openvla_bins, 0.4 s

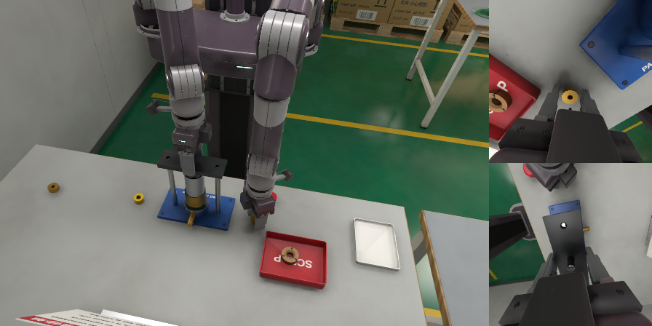R -125 -4 803, -5 70 72, -18 70 -69, 56. L 32 154 918, -5 70 71, -37 -68 64, 42. Base. Camera 1596, 5 -70 -71

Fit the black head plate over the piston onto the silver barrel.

127 139 139 128 128 128 123 128 128 128 128 128 128 114 128 128 128
